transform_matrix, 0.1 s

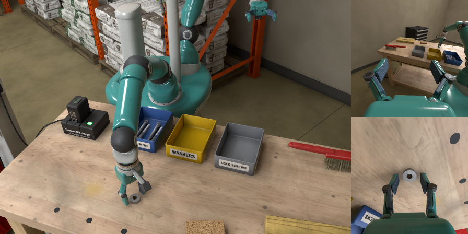R 197 -748 922, 0 0 -100, -50 -87 0, 52. L 432 110 1190, 30 -95 -7, -95 -30 1, 96. Camera 608 -1345 1771, -31 73 -61, 93 35 -5
right matrix: 0.865 -0.501 -0.002 0.197 -0.501 -0.865 -0.003 -0.748 0.000 0.003 -1.000 0.922; gripper: 0.052
left matrix: 0.031 -0.954 0.297 0.432 -0.064 -0.299 -0.952 0.110 0.997 0.011 -0.070 1.190; gripper: 0.096

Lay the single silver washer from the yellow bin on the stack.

right matrix: 0.865 -0.501 0.012 0.197 -0.501 -0.865 -0.010 -0.748 0.016 0.003 -1.000 0.938
